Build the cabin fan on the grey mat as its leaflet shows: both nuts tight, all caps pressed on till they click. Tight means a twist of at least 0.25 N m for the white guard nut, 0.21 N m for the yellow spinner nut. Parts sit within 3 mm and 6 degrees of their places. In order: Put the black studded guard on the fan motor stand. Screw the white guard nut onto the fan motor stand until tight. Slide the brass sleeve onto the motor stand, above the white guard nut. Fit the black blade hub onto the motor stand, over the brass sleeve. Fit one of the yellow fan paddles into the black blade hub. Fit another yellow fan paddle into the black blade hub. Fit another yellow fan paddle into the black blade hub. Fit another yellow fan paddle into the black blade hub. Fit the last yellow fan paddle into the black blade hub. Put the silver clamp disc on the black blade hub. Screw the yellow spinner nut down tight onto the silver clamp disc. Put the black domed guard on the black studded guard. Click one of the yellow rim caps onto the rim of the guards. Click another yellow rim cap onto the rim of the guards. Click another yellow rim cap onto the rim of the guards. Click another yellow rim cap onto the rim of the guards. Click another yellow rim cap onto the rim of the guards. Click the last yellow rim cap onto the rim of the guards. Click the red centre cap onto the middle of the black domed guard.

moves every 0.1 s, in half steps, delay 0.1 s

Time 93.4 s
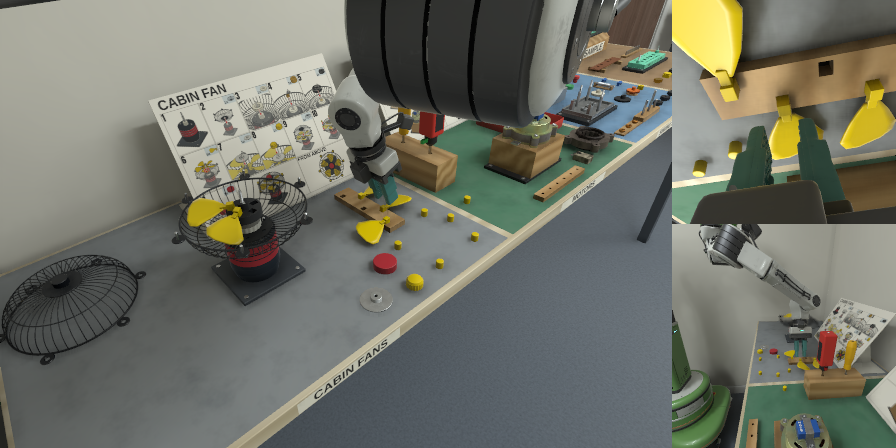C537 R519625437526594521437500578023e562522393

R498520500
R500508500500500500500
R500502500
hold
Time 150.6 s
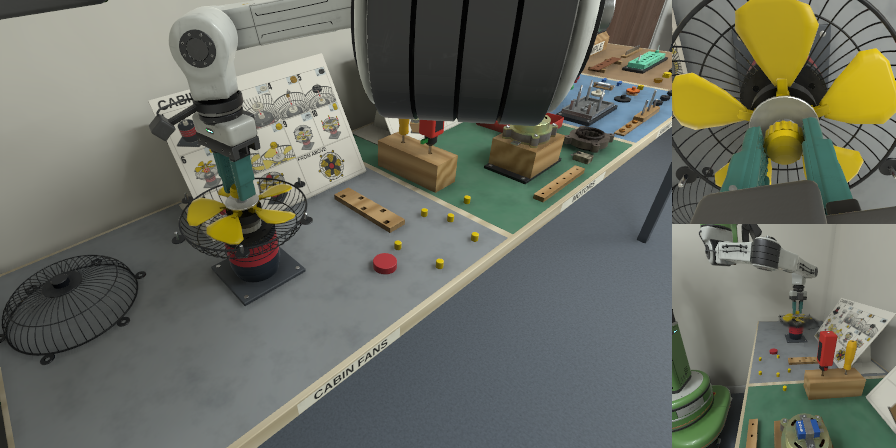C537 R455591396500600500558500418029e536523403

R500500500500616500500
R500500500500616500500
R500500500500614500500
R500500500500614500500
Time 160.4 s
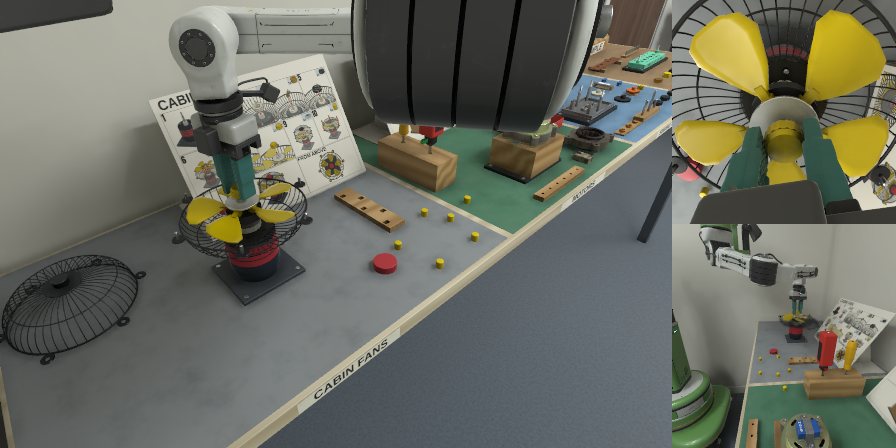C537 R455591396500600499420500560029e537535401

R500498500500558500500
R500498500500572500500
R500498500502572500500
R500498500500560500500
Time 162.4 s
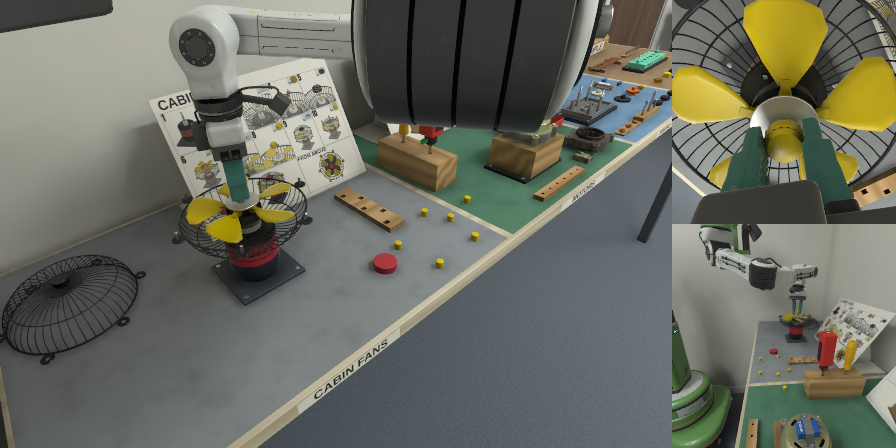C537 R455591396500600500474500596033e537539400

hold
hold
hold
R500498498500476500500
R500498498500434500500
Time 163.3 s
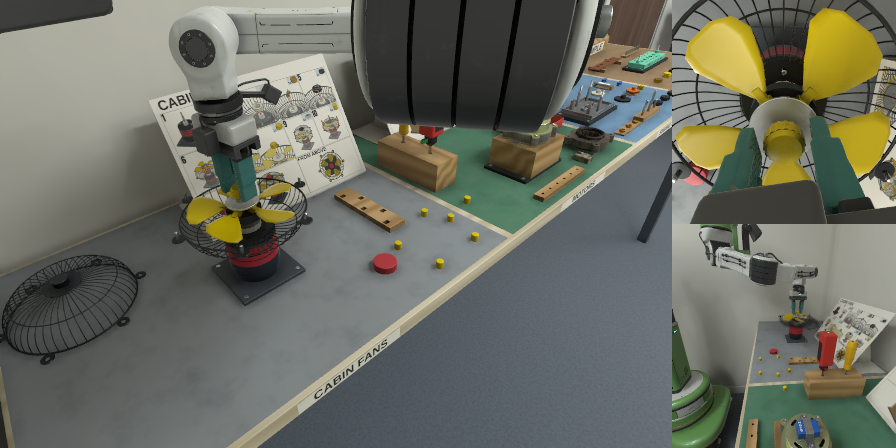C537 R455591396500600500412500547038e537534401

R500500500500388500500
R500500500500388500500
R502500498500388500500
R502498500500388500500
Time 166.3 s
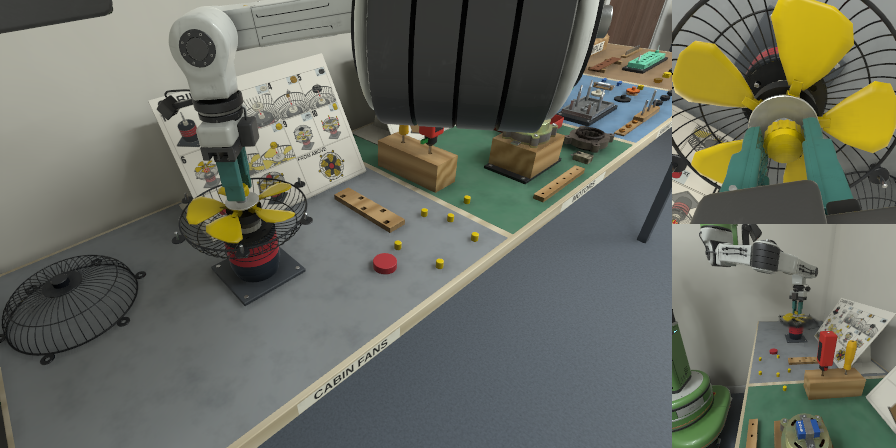C537 R455591396500600500490500401029e537525403

R500500500502502500500
hold
R500500500500502500500
hold
hold
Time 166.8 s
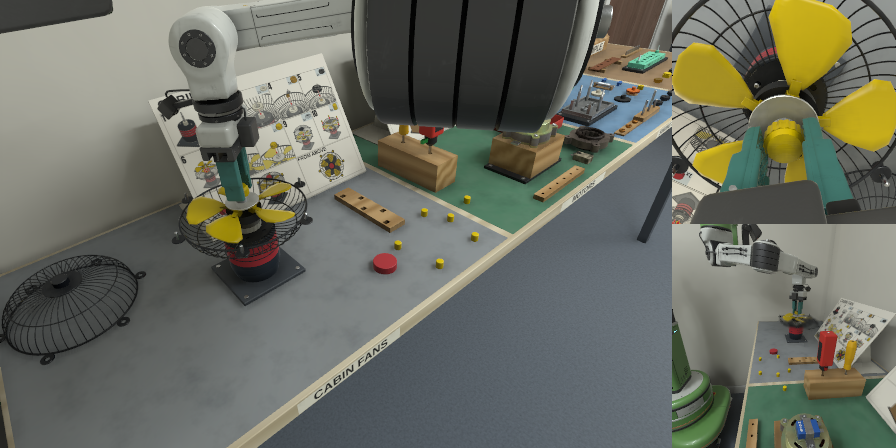C537 R455591396500600500488500401029e537525403

R500500500500506500500
R500500500500514500500
R500500500500514500500
R500500500500510500500
R500500500500508500500
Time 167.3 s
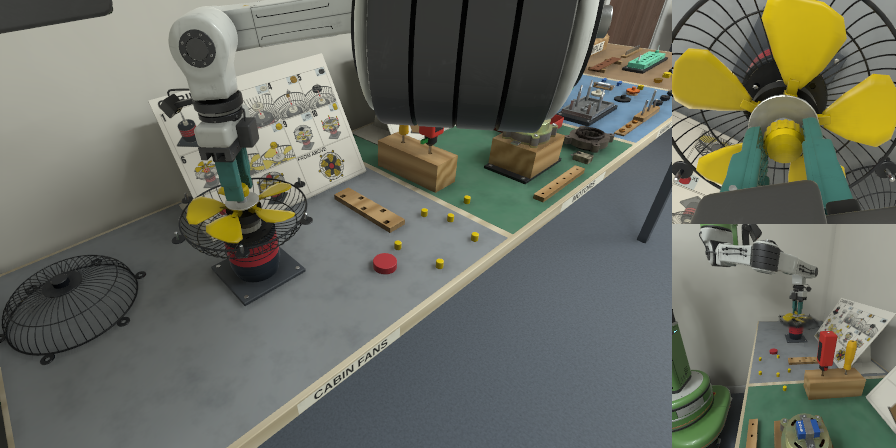C537 R455591396500600500481500402029e537525403

hold
hold
R500500500500508500500
R500500500500514500500
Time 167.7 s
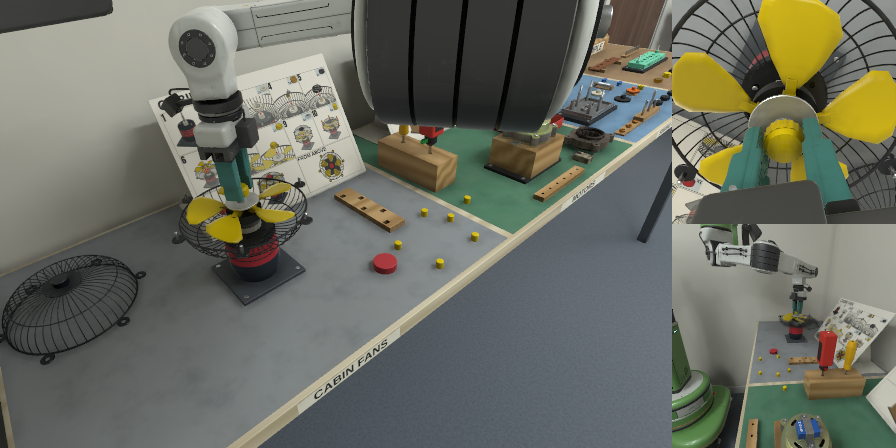C537 R455591396500600500478500402029e536525403

R500498500500516500500
R500498500500514500500
hold
R502498500500506500500
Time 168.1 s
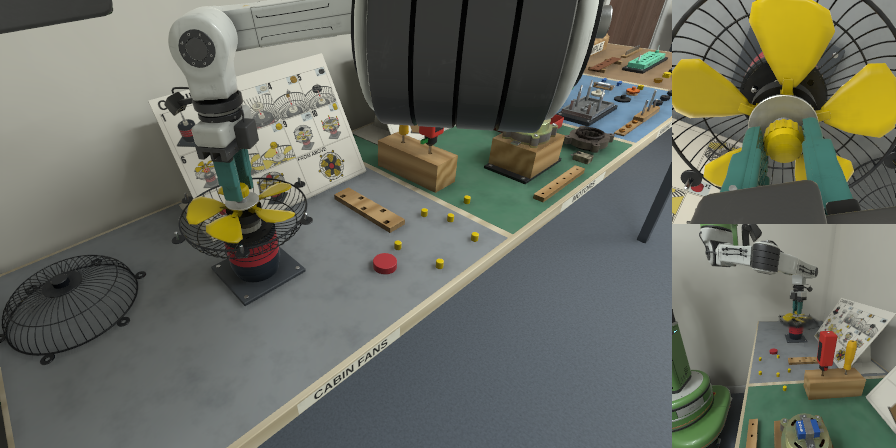C537 R455591396500600500470500405029e536525403

hold
hold
R502500500500502500510
hold
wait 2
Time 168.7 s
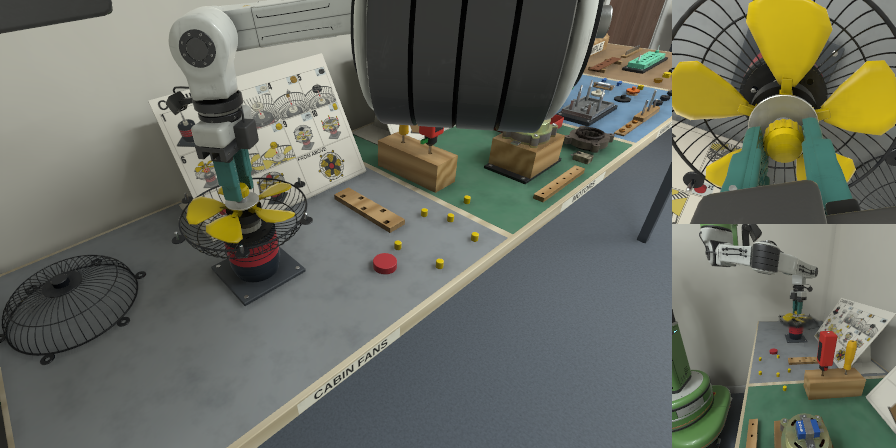C537 R455591396500600500469500405029e537525403

R500498498
hold
R500496500
R500484500e500498500
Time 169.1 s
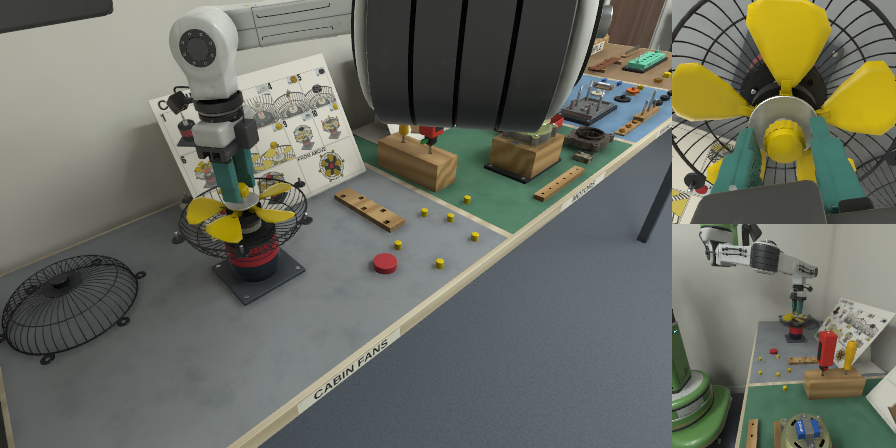C537 R455591396500600500468500405039e537525403

R498470500e496488502
R484462496500498500500e487484505
R465460493500494500500
R433474486500488500500
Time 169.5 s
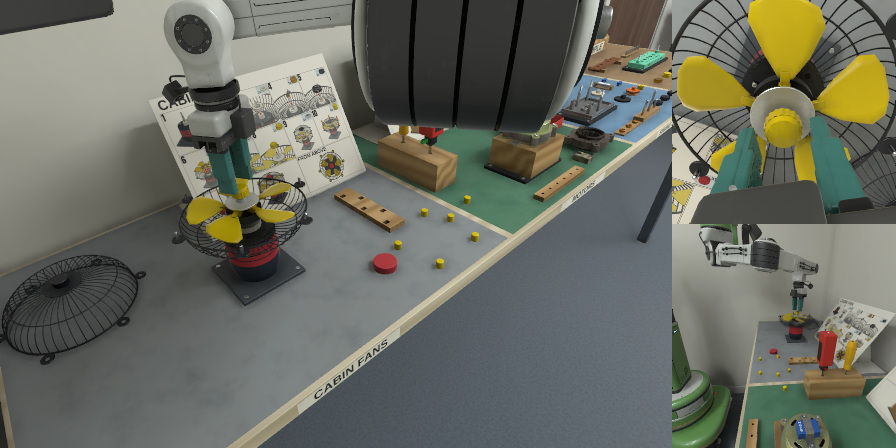C537 R453585396500600500469500405039e533522403

R404494479500484500500
R384510475500482500500
R378516474502482500500
R376520474502480500500
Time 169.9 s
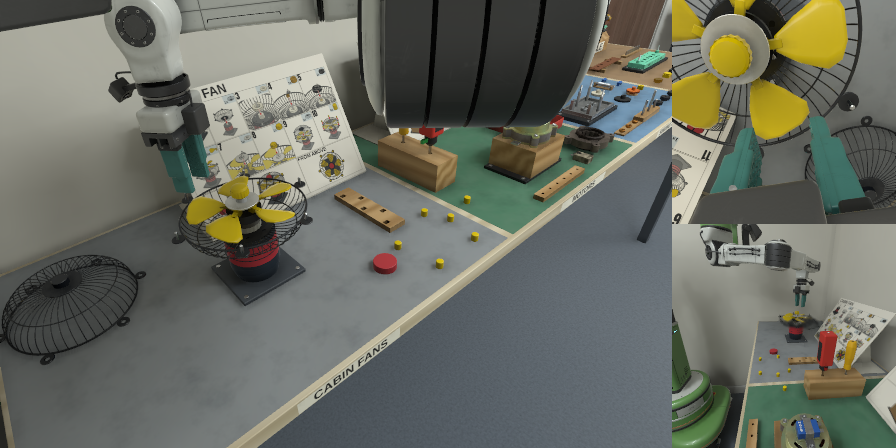C537 R432584391500600500480500402039e510522405

R376522474500480500500
R378524474500482502500
R378524474502482502500
R378526474502480502500
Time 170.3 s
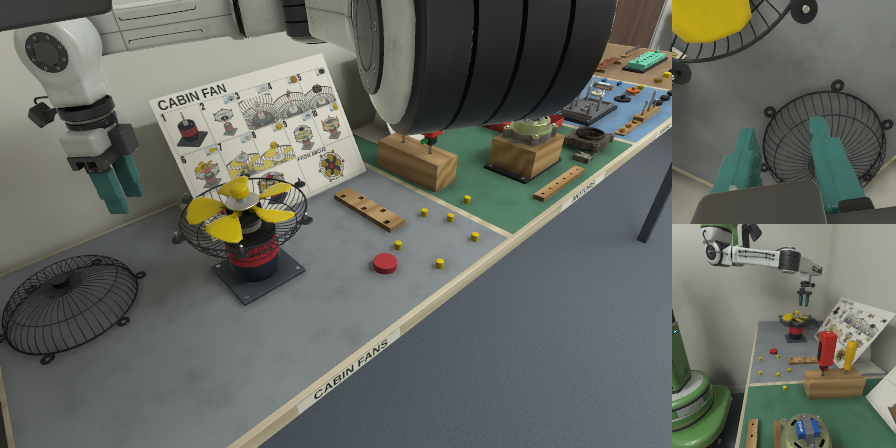C537 R406589386501600500494500400039e484524399

R378530474500480502500
R386536477500482502500
R398542478502482502500
R429554485502486502500
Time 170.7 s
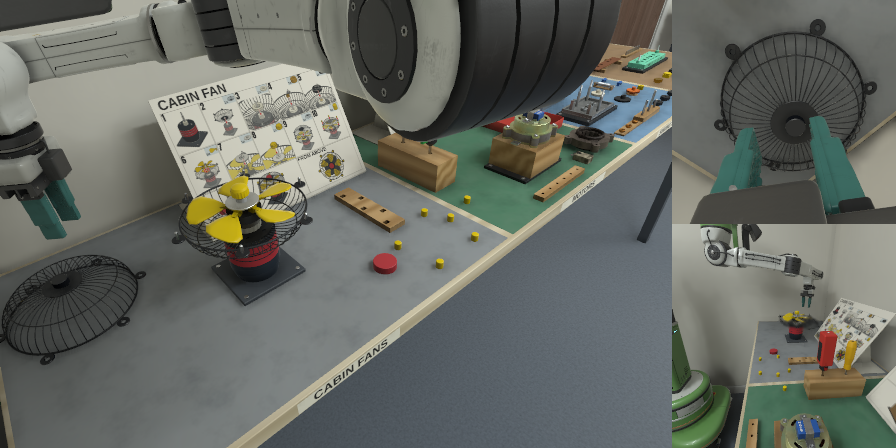C537 R382596380501600499508499400039e461528385

R462560494502492502500
R486554501
R496542502
R500524500
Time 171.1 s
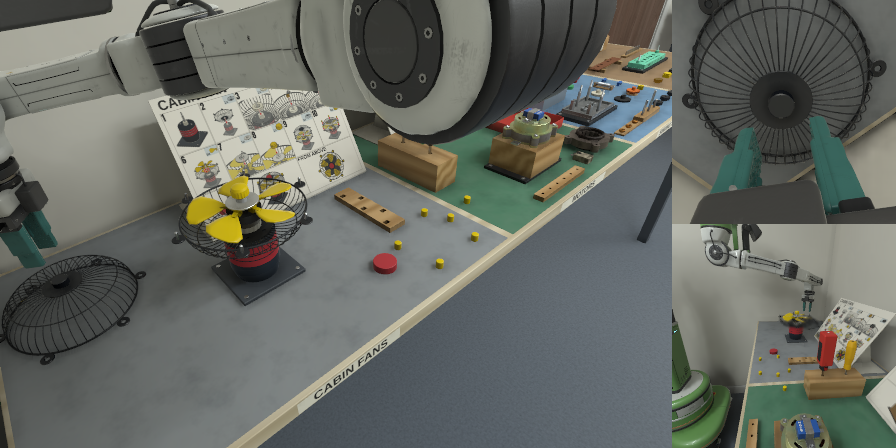C537 R374607379500600500513500401039e455533379

R502508500500500500500
hold
hold
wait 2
R502512502
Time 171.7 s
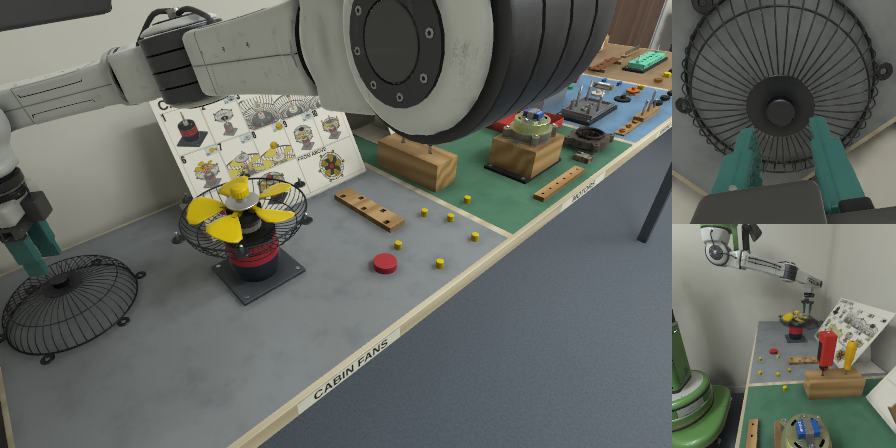C537 R374609379500600500513500401039e455534379

R504524504
R504538504500502500500
R504544502
R502540500
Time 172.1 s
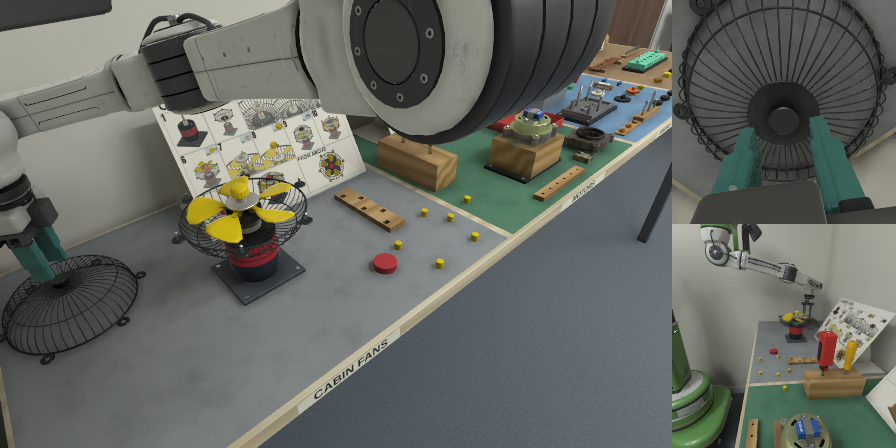C537 R375615380500600500512500401039e455538377

R500528500500500500474
R500516500
hold
R500500500
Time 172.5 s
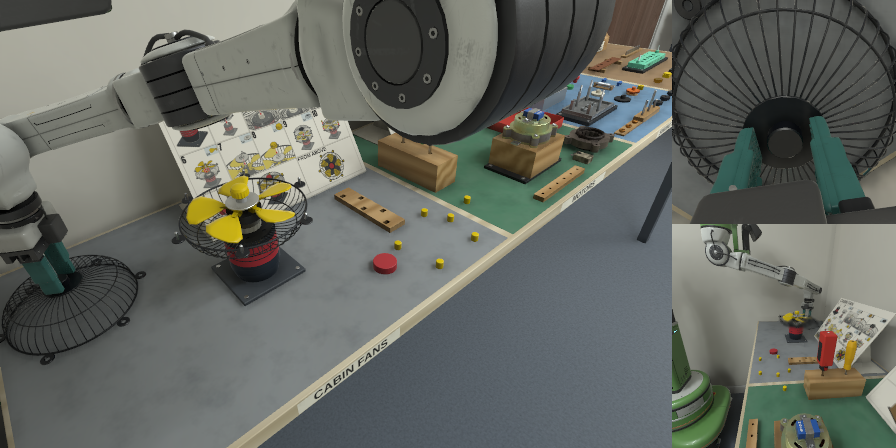C537 R375620380500600500512500401038e454540376

hold
hold
hold
hold
R500484500
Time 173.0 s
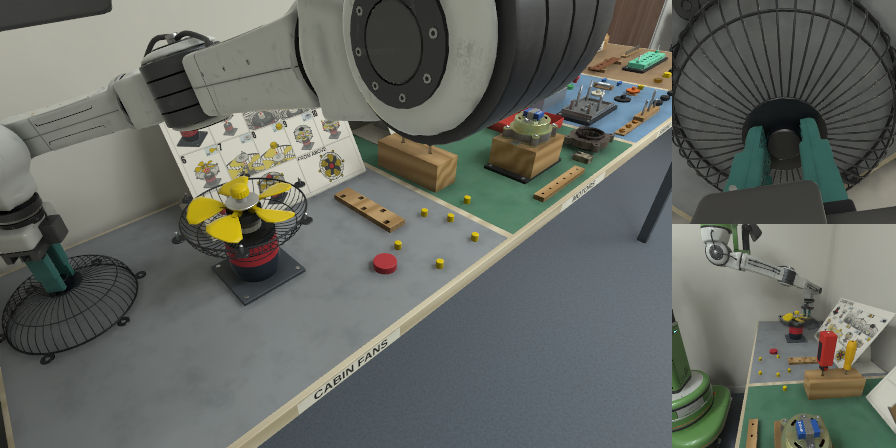C537 R375620380500600500512500401025e454540376

R500466500
R502434500
R508408499
R518388500e530448539
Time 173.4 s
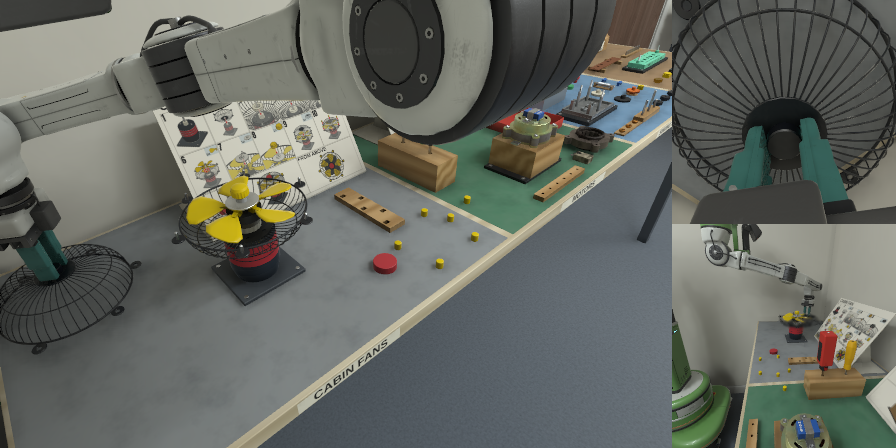C537 R375608380500600500512500401025e457533380

R532384499500498500500
R550390499
R568398500
R586414502
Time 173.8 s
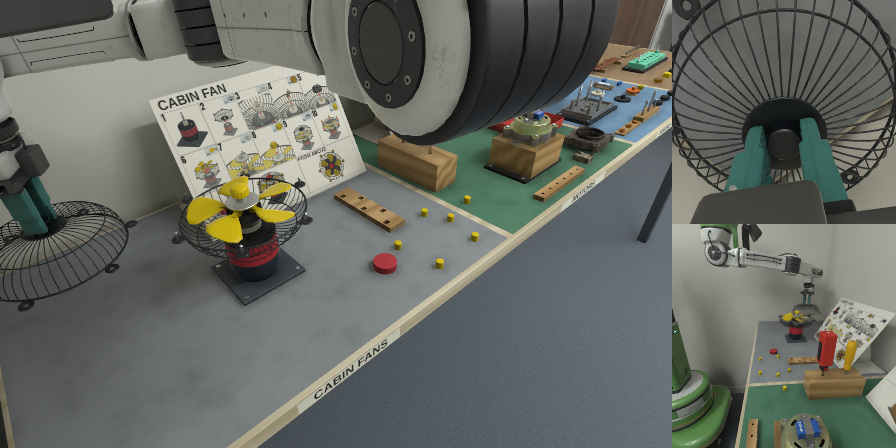C537 R385585380499600501513501401025e467522390

R600428503
R610444506498498498500
R615454511
R619460517
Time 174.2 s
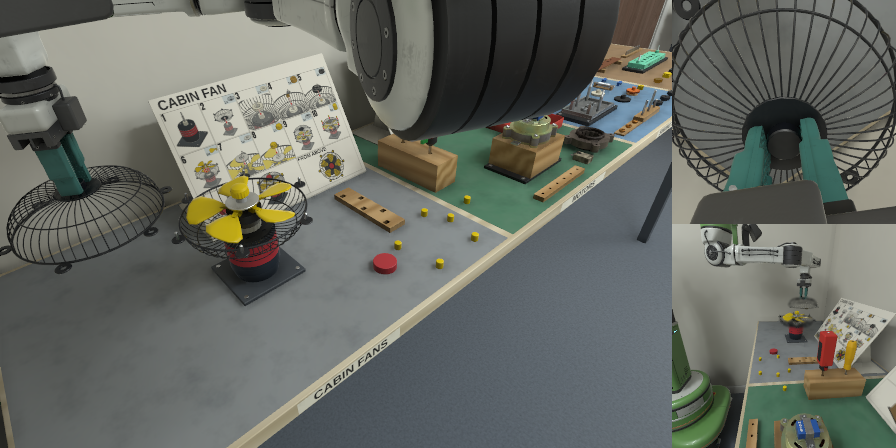C537 R407573381499600500514500401025e488515400

R618464523e614490529
R618468527
R616470531
R617476537500498498500
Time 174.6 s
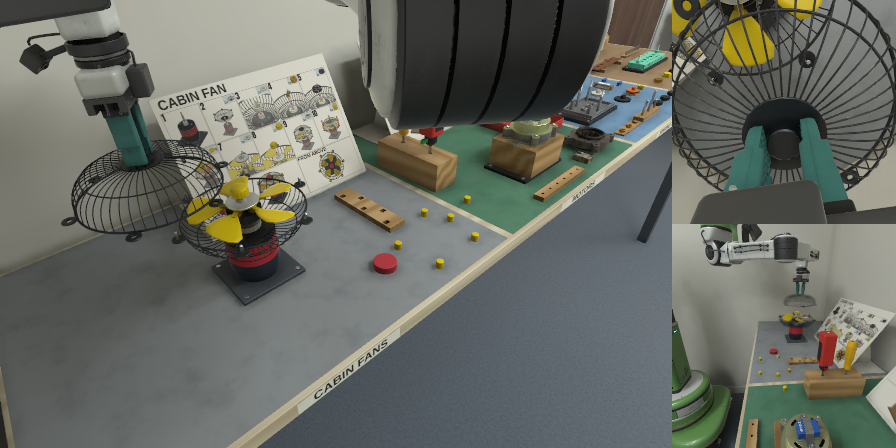C537 R431566387500600500514500401025e512513405

R615484541
R599500540
R579518534
R548528521
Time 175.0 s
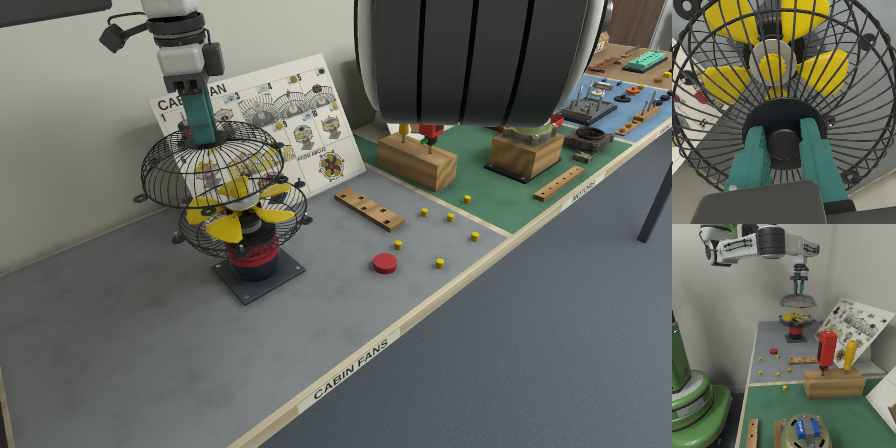C537 R452566395500600500515500401025e534513404

R523526510
R506518503
R502508502
hold
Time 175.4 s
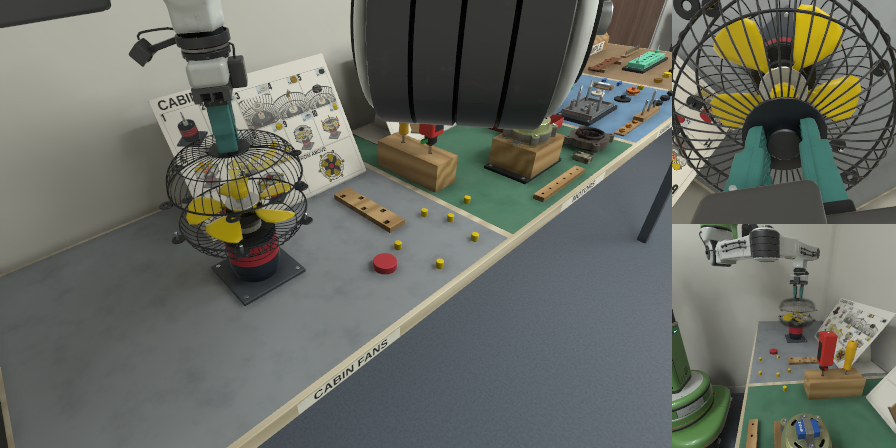C537 R455570396500600500515500401025e537515403

R500498500
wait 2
R500514498
R500530496
R500544498
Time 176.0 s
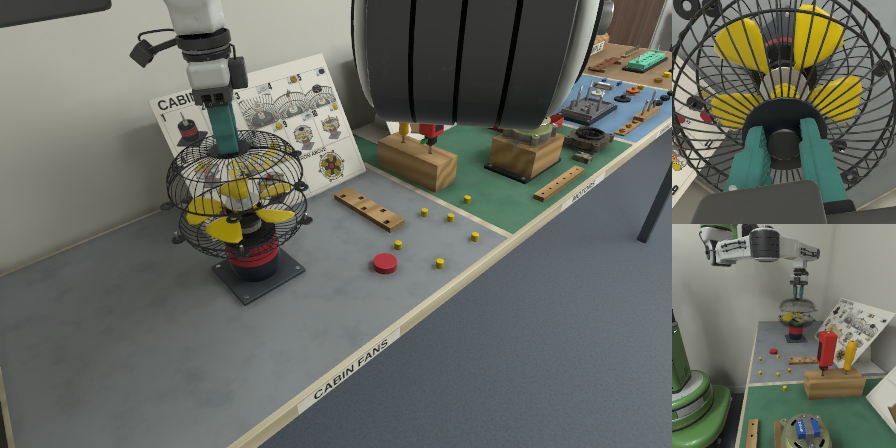C537 R455572396500600500515500401025e537517403

R500550498
R500544500e502534498
R500532500
R500522500
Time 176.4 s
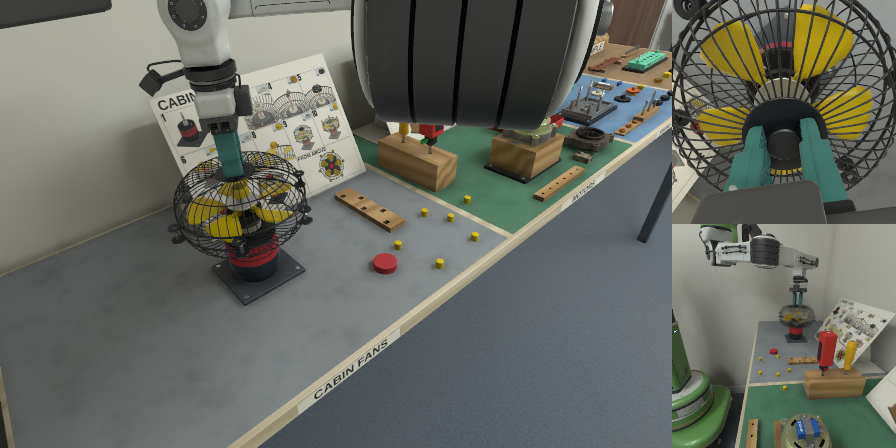C537 R455582396500600500515500401025e537523403

R500518500
hold
R502504500
hold
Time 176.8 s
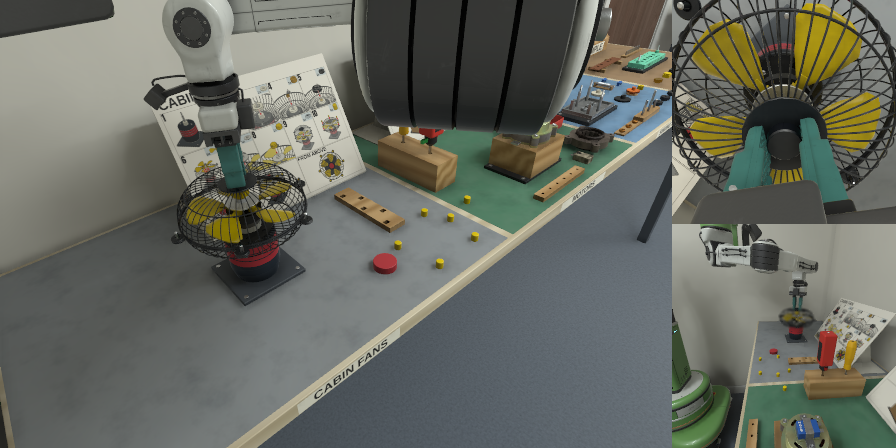C537 R455585396500600500515500401025e537524403

hold
R500500500500500500511
hold
hold
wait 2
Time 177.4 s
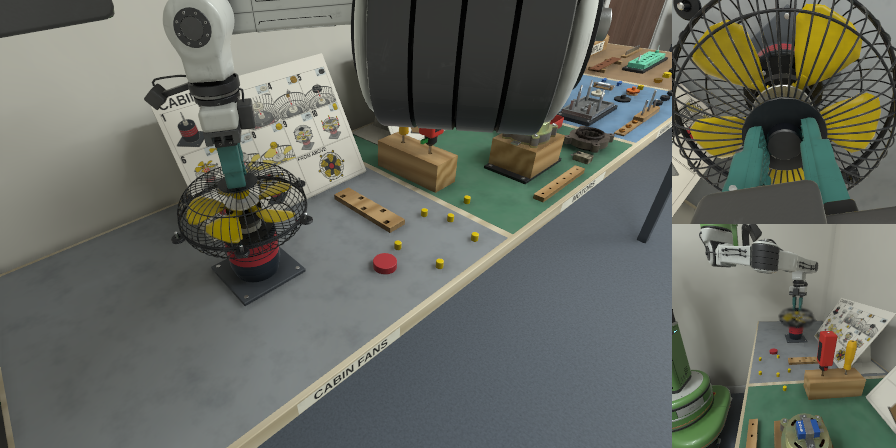C537 R455585396500600500515500401036e537524403

R500500498
R500492498
R500478500
R508464501500500500490
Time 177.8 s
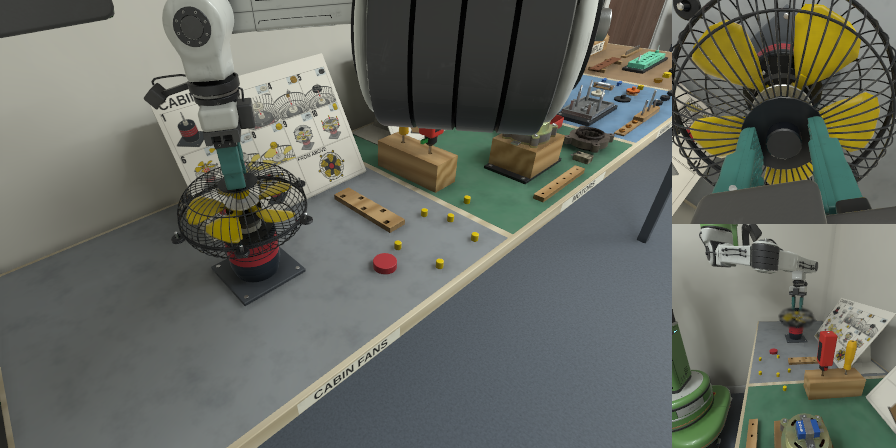C537 R455583396500600500515500401036e537523403

R520460502
R545474508
R575498513
R601520516
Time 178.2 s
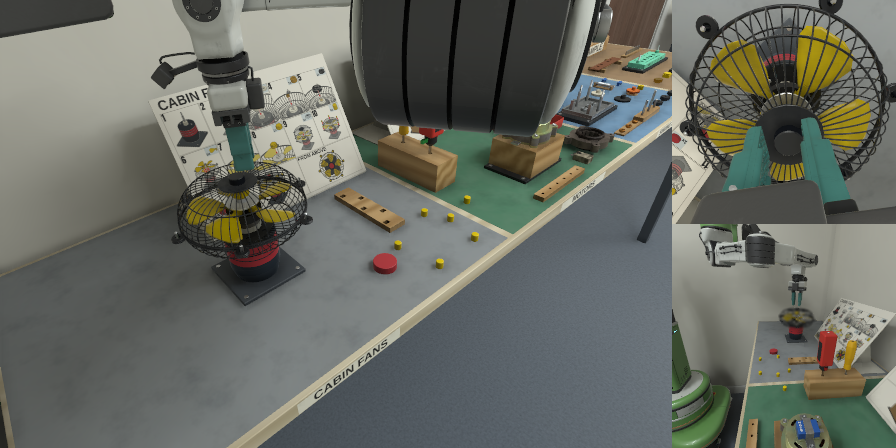C537 R464579398500600500515500401026e546520400

R611532517
R615540517
R617544519500498500500
R615546519e601522427
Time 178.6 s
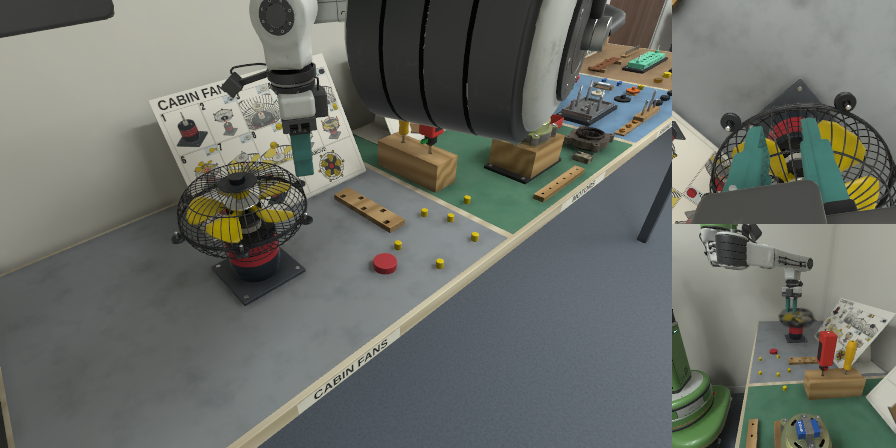C537 R488587402500600500515500401026e569524389

R615548519e590524424
R611554517e575526425
R607562516
R593576515
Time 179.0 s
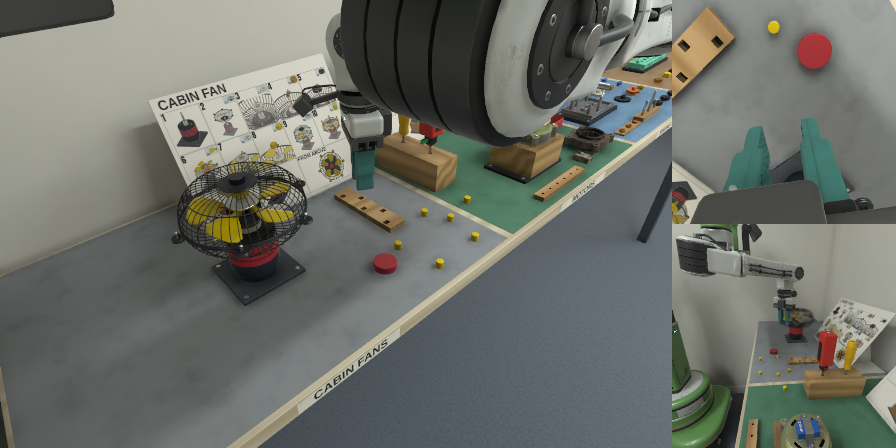C537 R511598405500600500516500401026e586529373

R577592513
R551596509
R526590502
R508574501
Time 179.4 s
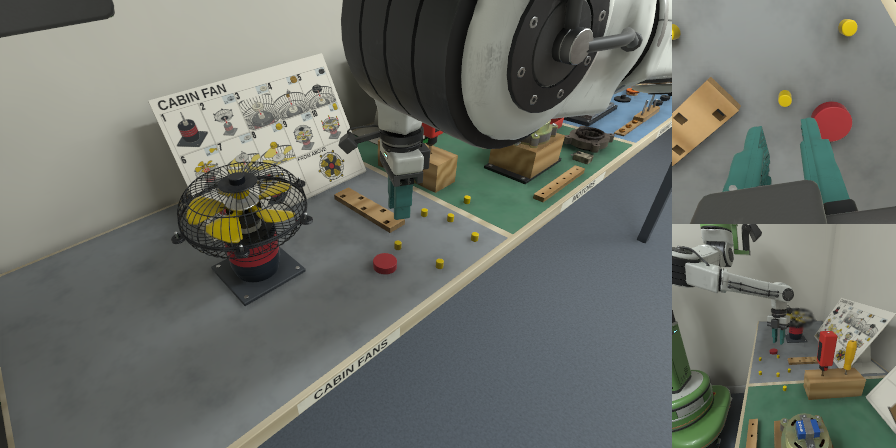C537 R522618407500600500516500401026e590537365

R504554500
R502532500e494524495
hold
hold
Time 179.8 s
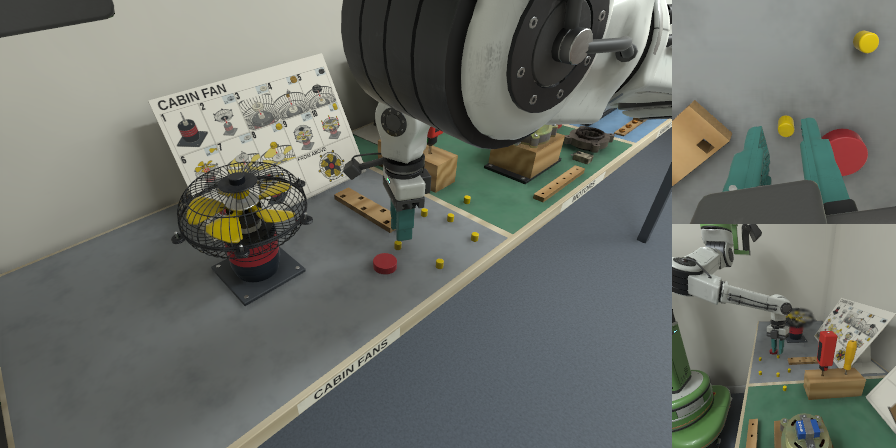C537 R523626407500600500516500401026e589542364

R500498500
hold
R500502500
R502514500
R502526500
R502532500
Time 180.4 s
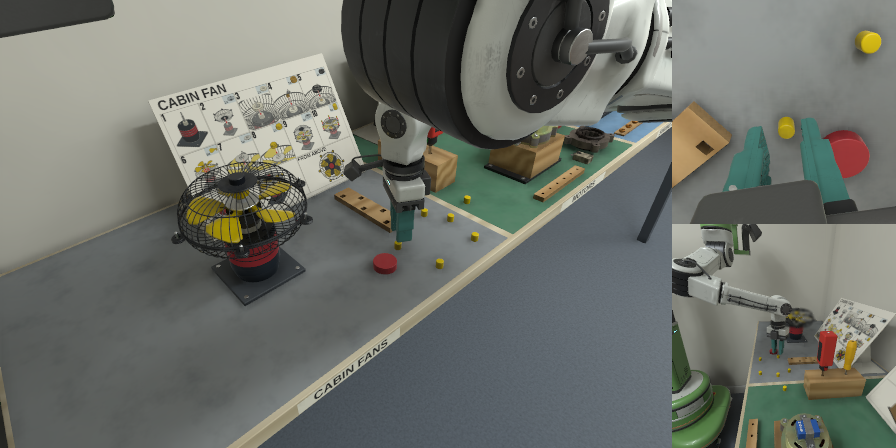C537 R523627407500600500516500401026e589544364

R500530498500500500474
R500520498
R500508500
R500502500
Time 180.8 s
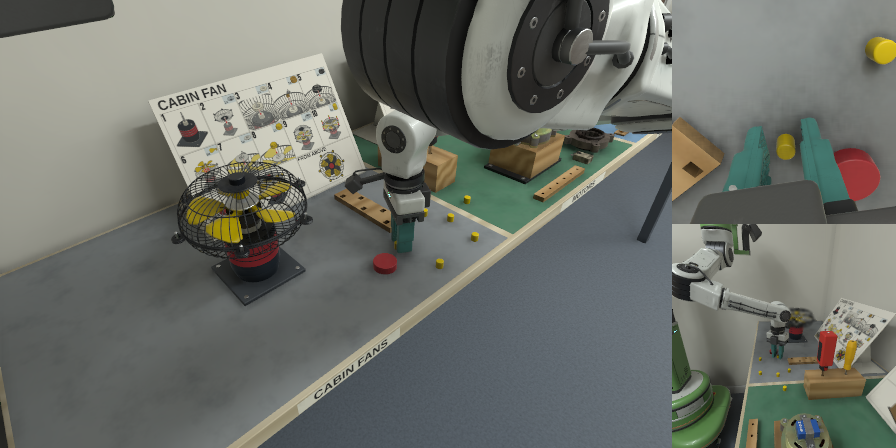C537 R523633407500600500516500401026e588546364

hold
hold
hold
hold
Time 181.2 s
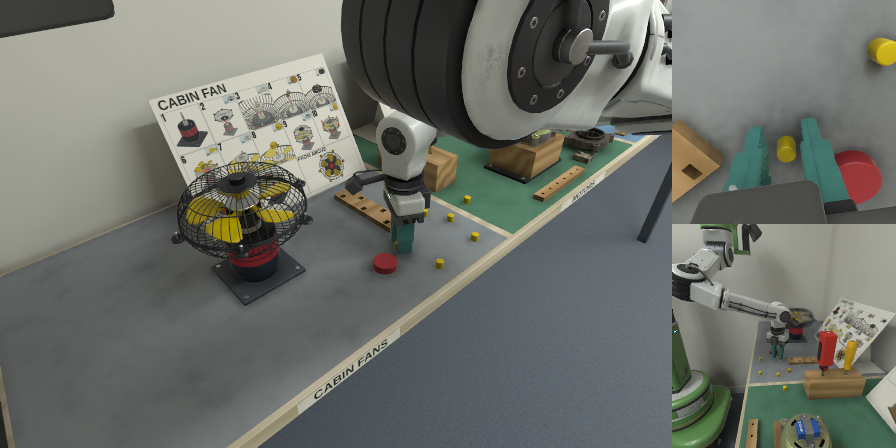C537 R523633407500600500516500401020e588546364

hold
hold
R500484500
R500466500500498500500
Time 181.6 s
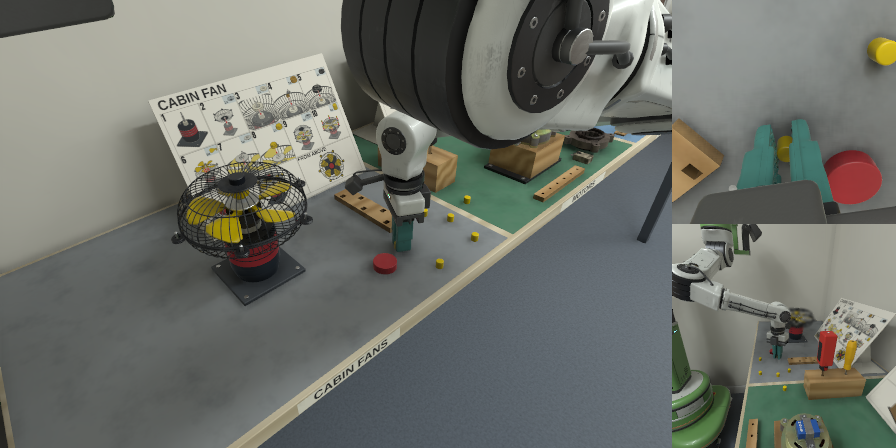C537 R523633407500600500516500401013e588545364

R498438502500488500500
R491416505500476500500e507452513
R470404517500460500500e493442533
R447404527498450500500e473442556
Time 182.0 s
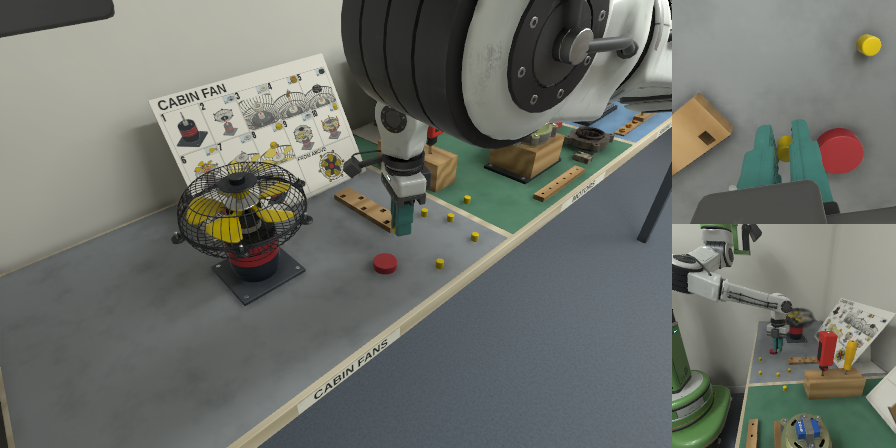C537 R522618408500600501527501404013e589536367

R426414537498444500500e451450572
R414426542500442500500
R403440543500442500500
R396448540500442500500
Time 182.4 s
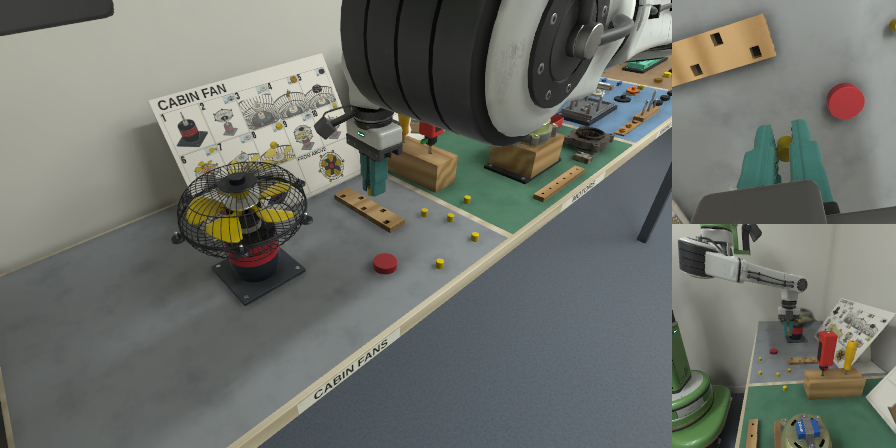C537 R506601416500600500564500423013e577526383

R392452536500442500500
R391454532500444500500
R389456528502444500500
R385460521502444500500
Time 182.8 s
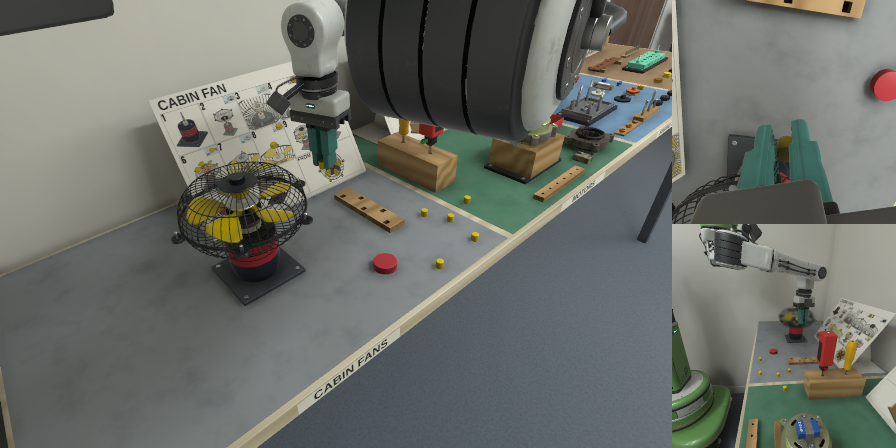C537 R483591423500600500589499455013e557520396

R384464515500442502500
R384472511500444502500
R399492506500450500500
R419512502502458500500
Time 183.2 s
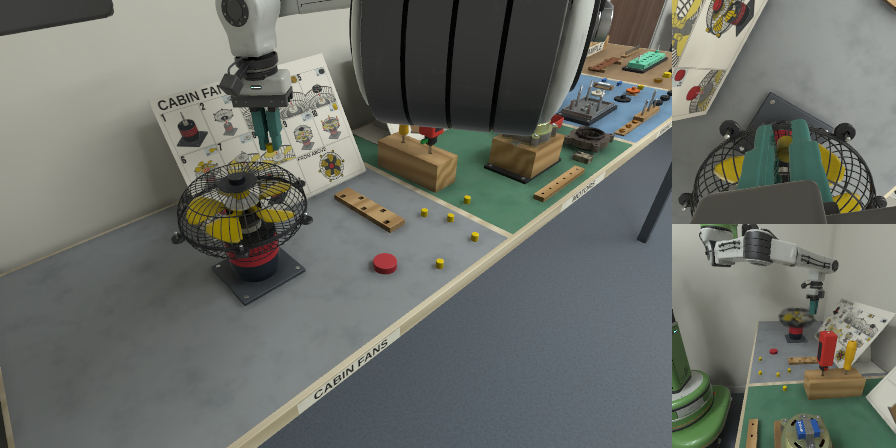C537 R459585426500600499600500495013e535518403

R452524501502470500500
R478526500500482500500
R494518499500490502500
R498508500
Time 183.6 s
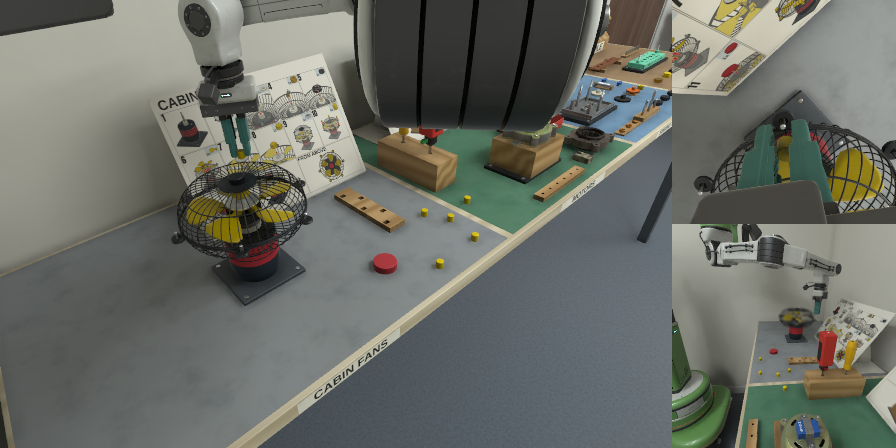C537 R450590426501600500599500514013e529521404

hold
hold
hold
R500510500
R500520498
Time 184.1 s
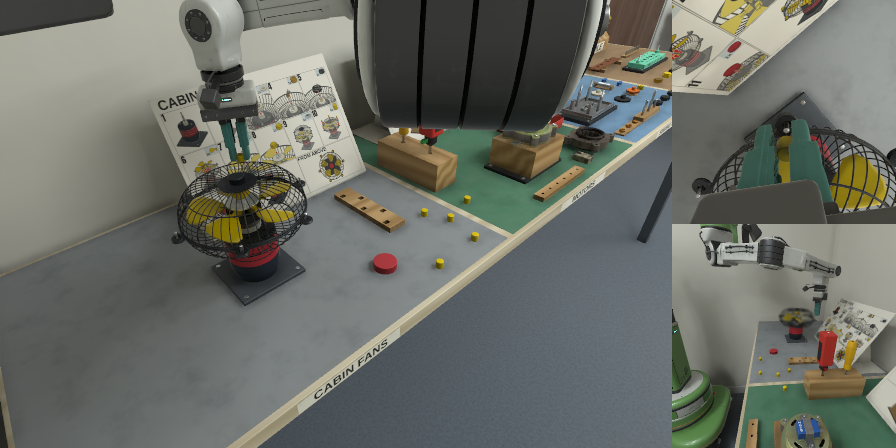C537 R450590426500600500599500515013e529521404

R500524498
R500522498
R500520500e500518498
R500518500
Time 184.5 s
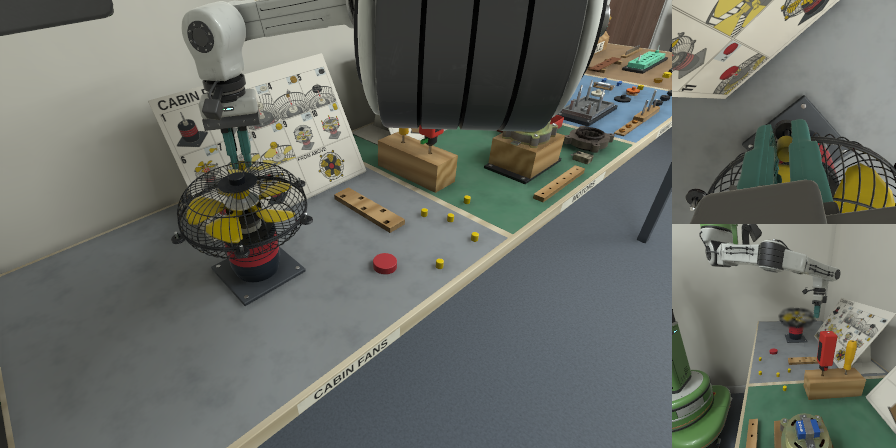C537 R450595426500600500599500515013e529524404

R500516500
R500514500
R500512498
R500512498
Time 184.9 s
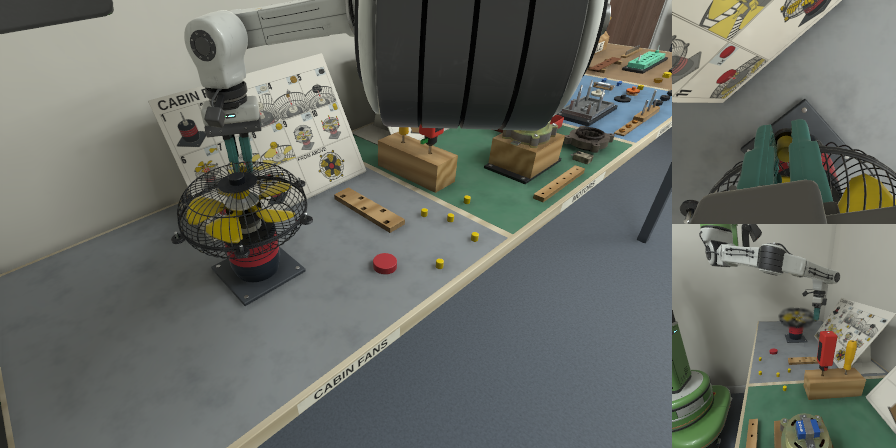C537 R450597426500600500599500515013e528526404

R500512498
hold
hold
R500502500
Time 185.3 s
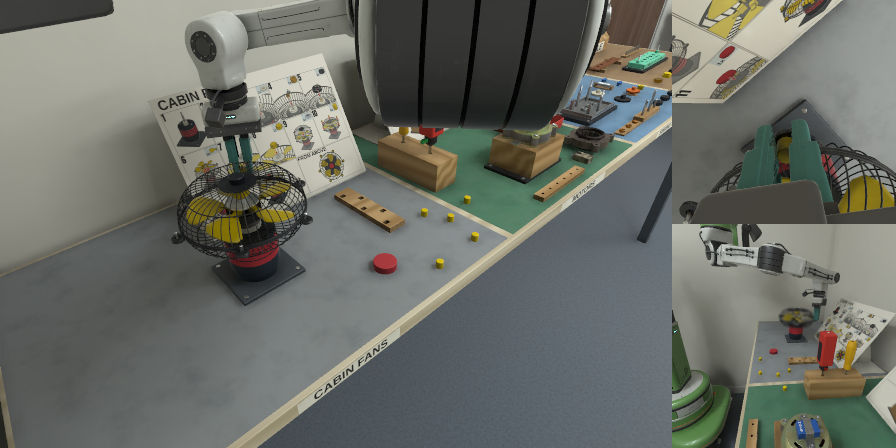C537 R450598426500600500599500515013e528526404

R500496498
R500494498
R500492498
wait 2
R500492498500500500511
hold
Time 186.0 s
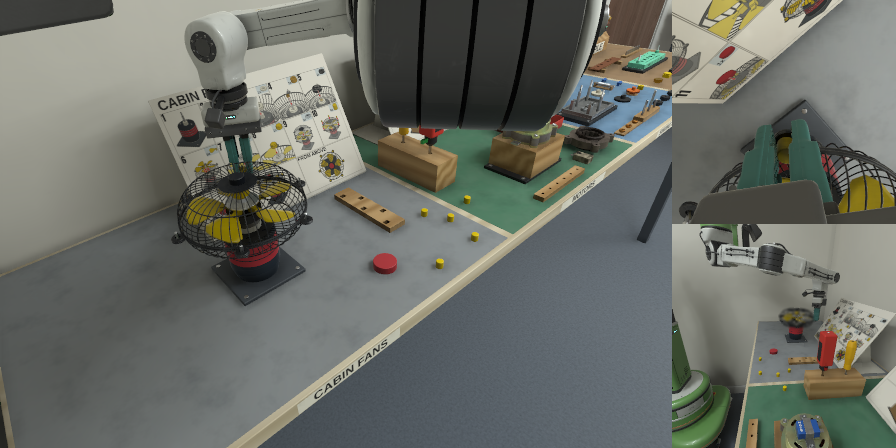C537 R450598426500600501599500515013e529525404

hold
hold
R500494500
hold
R500492500
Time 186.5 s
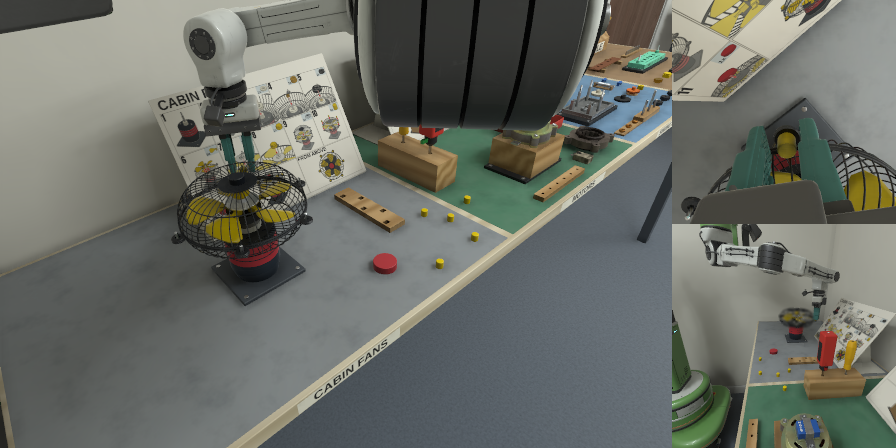C537 R450597426500600500599500515024e529525404

R500478498
R508462501500502500500
R520450502500506500503
R546454504500510500500
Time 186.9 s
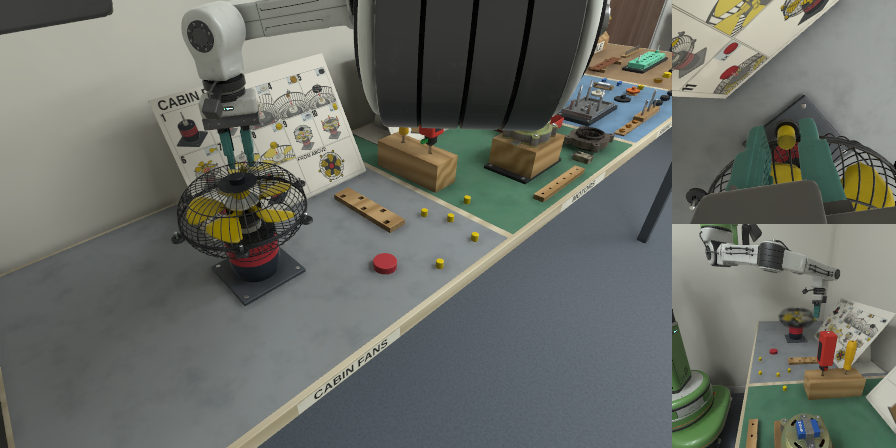C537 R451591426500600500599500514024e531521404

R578476505500512500500
R606502510498516500500
R617520511498518500500
R620532509500518500500
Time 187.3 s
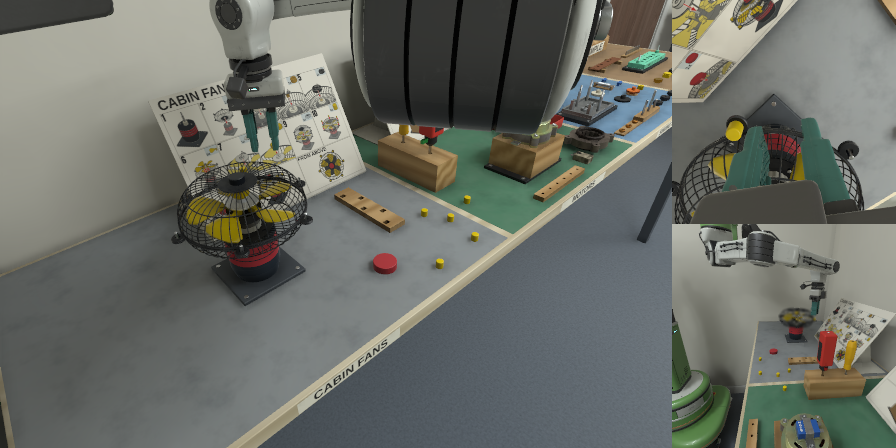C537 R468588428500600500600500504027e548520400

R620536509500518498500
R620538509500520498500e587522454
R617540511500520500500
R617542511500518500500
